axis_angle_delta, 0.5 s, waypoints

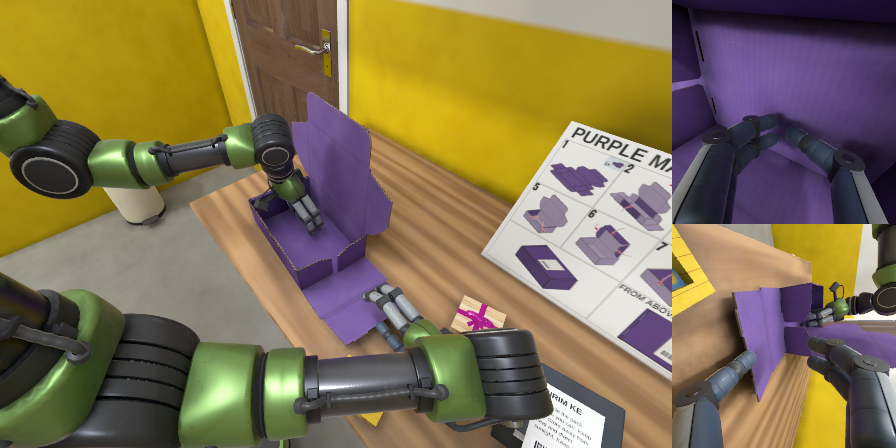R 457 -280 890, 10 92 -39, 4 39 92, 56, tips 0 -40 146, 12 33 147, -12 33 146. L 512 1 841, 16 -42 -89, 6 91 -41, 8, tips 0 10 143, 12 -15 147, -12 -14 147. Base. Camera 247 -448 1371, 42 56 -71, 78 -63 -3

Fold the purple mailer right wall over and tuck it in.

right position: 0.1 0.5 0.4; rotation: 0.99 0.05 0.09 0.6; gripper: 4.7; thumb: 0.0 0.9 0.0; index: 0.0 0.0 0.0; middle: 0.0 0.0 0.0
left position: -0.2 0.2 -0.7; rotation: 0.40 0.91 0.00 0.3; gripper: 3.4; thumb: 0.0 2.7 0.7; index: 0.0 0.0 0.0; middle: 0.0 0.0 0.0
base: 0.0 0.0 0.0
